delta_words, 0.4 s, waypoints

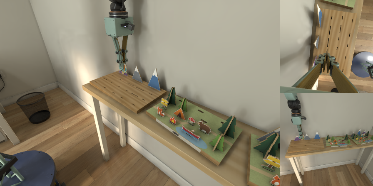R -97 300 765, 1 100 0, -68 1 -73, 2. Camera 1184, 0 54 84, 100 0 0

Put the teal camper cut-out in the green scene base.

R right 115 up 49 near 111 cw 2 close 1
